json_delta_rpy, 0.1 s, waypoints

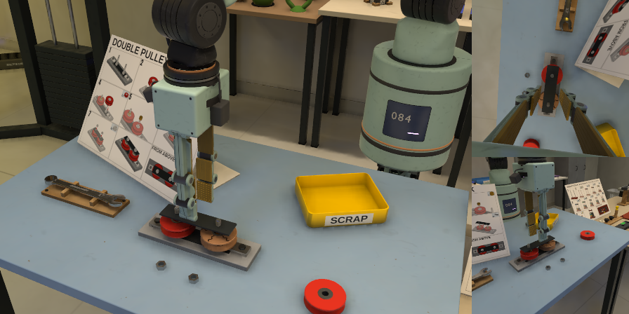R 897 -295 107, 1 0 -100, -100 1 -1, 52. Camera 1529 75 635, -78 -36 -52, -42 91 0

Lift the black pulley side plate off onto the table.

{"arm": {"position": {"x": 0.6, "y": 0.1, "z": -0.6}, "rotation": {"roll": 0.3, "pitch": 0.4, "yaw": 0.8}}}
